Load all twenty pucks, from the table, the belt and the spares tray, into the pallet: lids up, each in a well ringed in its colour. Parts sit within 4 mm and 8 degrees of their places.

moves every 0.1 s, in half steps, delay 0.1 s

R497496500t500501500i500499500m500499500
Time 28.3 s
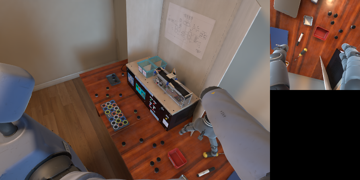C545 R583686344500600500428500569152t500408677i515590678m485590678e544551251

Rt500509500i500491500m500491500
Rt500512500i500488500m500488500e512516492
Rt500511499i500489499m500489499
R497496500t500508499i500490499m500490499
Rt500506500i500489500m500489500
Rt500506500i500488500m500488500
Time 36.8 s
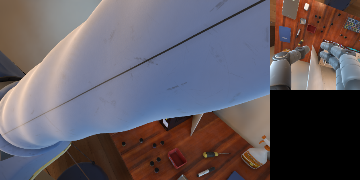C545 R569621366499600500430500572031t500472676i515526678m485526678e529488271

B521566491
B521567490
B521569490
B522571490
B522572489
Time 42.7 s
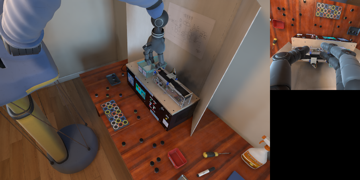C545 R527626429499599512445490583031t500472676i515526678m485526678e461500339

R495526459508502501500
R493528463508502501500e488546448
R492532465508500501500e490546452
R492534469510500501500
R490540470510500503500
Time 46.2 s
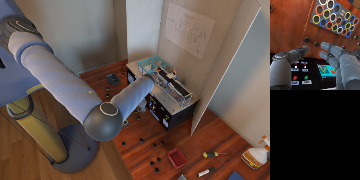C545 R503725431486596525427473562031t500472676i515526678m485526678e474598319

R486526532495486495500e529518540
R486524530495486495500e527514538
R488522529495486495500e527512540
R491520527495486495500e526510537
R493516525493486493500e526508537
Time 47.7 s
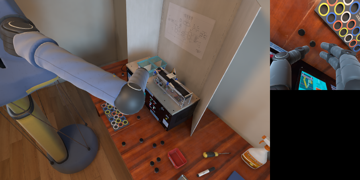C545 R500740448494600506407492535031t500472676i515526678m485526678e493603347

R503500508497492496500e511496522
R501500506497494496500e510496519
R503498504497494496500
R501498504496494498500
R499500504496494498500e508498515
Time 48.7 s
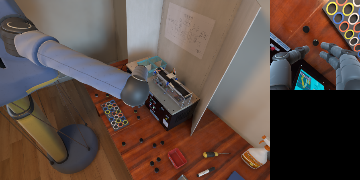C545 R502741450500600500403499526031t500472676i515526678m485526678e497601355

R498508504
R497520506
R497538506e504516517
R498552504e504520519
R498560500
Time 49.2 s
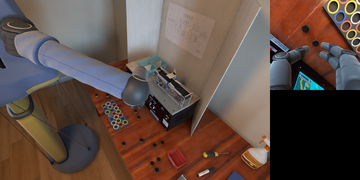C545 R502746450500600500403500526031t500472676i515526678m485526678e498603358

R498560498
R496544499
R496526499
R498510500
hold
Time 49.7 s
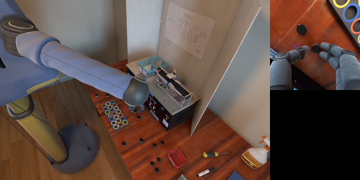C545 R502759450499600500403500526031t500472676i515526678m485526678e498609362

hold
hold
R498498502t500508500i500492500m500492500
Rt500511500i500489500m500489500
Rt500501500i500499500m500499500
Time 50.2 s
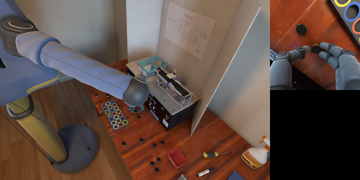C545 R502760450500600500403500526024t500476676i515522678m485522678e498609362

Rt500502499i500498499m500498499
Rt500506497i500497498m500497498
Rt500507497i500495498m500495498
R498488500t500507498i500495499m500495499
R498476500t500505499m500495499
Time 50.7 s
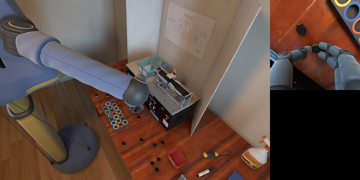C545 R502760450500600500403500526019t500479675i515520677m485520677e498609362

R491458491
R481440477t500506498i500494498
R465442459m500495499e484466448
R451462439e477470439
R443482426
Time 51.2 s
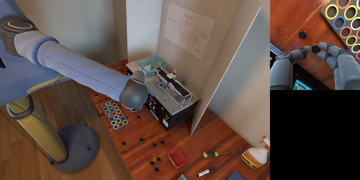C545 R498748444500600500403500526018t500479676i515520678m485519678e496604354

R441492422
R441502424
R445510428
R457516444500498500500
R474522466
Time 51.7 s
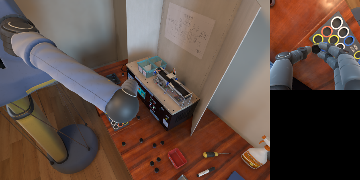C545 R483749424500600500403500525018t500479676i515520678m485519678e487600336

R490520487
hold
R496500501
R496496501
hold
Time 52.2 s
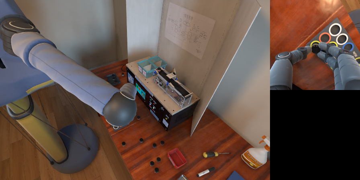C545 R481752422500600500403500525018t500479676i515520678m485519678e485601333

R498498502
R498504502
R498508502
R498508502
R498508502
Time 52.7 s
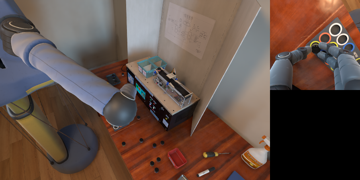C545 R481754422500600500403500525018t500479676i515520678m485519678e485602334

R498508502
R496508499e505500511
R496508499e505500511
R498510502e501504504
R498508500
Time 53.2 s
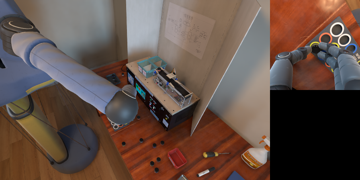C545 R481757422500600500403500525018t500479676i515520678m485519678e486602336

R498502500
R498498500
hold
R498498502
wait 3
Rt500504499i500496499m500496499
Rt500501500i500499500m500499500
R498496502t500499500i500501500m500501500
Rt500498500i500502500m500502500
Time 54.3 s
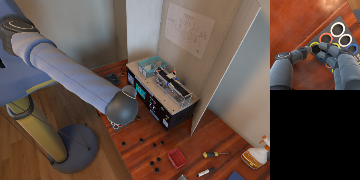C545 R481757422500600500403500525018t500479676i515520678m485519678e486603336

Rt500497500i500504500m500504500
Rt500497500i500504500m500504500
Rt500497500
Rt500499500
Rt500499500i500501500m500502500
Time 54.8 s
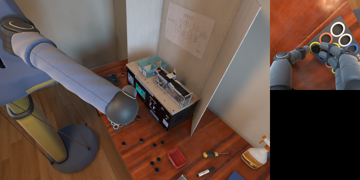C545 R481757422500600500403500525028t500474676i515525678m485525678e486603336

Rt500499500i500501500
R498492500
R498476498t500499500
R505460491500502500500
R524450467500510500500
R544454439498518500500
R560470421500522500500
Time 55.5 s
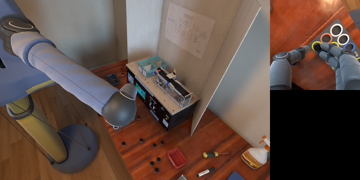C545 R484751419500600500404500527030t500473676i515526678m485526678e484599331

R567486416500522500500
R570496410500522500500
R569498414500522500500
R570498410500524500500
R568496410498524500500
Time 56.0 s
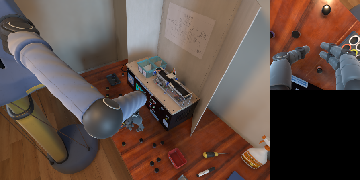C545 R501747397500600500411499546030t500473676i515526678m485526678e473592317

R568496412498522498500
R570496412500522498500
R570496410500522498500
R570496410498524498500
R568496412498524500500
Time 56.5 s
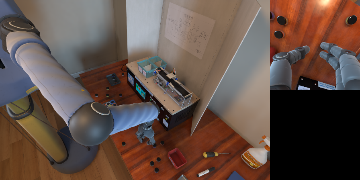C545 R520747373499600501423499564030t500473676i515526678m485526678e467588310

R567498414500522500500
R567504414500522498500e509502507
R560512423498520498500e520506519
R541522449498512498500e521514523
R517528476
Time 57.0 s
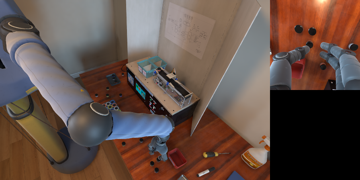C545 R538749351499600501438499578030t500473676i515526678m485526678e468588311

R501518492
R498502500
R496496501
hold
R496500501
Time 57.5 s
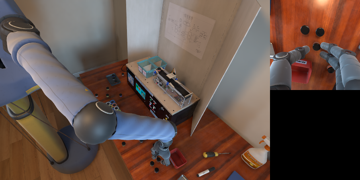C545 R541753347500600500439500579030t500473676i515526678m485526678e469589313

R497510506
R497520508
R497526506
R498524500
R496512499
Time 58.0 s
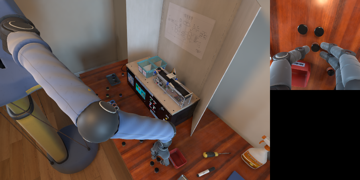C545 R541758348500600500439500579030t500473676i515526678m485526678e471592315

hold
hold
R498496502
hold
hold
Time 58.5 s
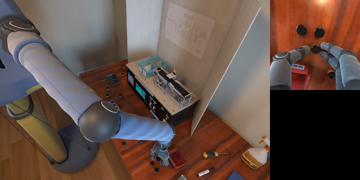C545 R540759348500600500439500579030t500473676i515526678m485526678e472592316

R500496500
hold
hold
Rm500499500
Rt500509500i500491500m500491500
Rt500501500i500499500m500499500
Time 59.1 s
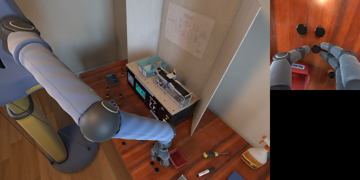C545 R541760348500600500439500579030t500473676i515526678m485526678e472592316

Rt500505499i500496499m500496499
Rt500501500i500495500m500495500
Rt500499500i500496500m500495500
Rt500499500i500501500m500501500
Rt500504499i500501499m500500499
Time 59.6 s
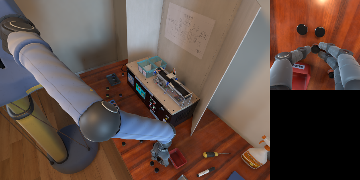C545 R541760348500600500439500579020t500477677i515519678m485519678e472592316

Rt500508498i500498499m500498499
Rt500508497i500495498m500495498
Rt500506498m500494498
R496486501i500494499m500493498
R496470501
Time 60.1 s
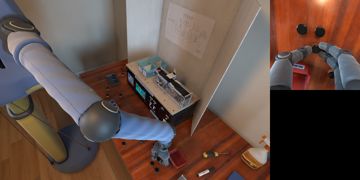C545 R541760348500600500439500579018t500479676i515520677m485520678e472592316

R486452512500496500500i500495499
R468438528500490500500t500506498
R450444548500484500500
R435466564500482500500
R424488575500480502500
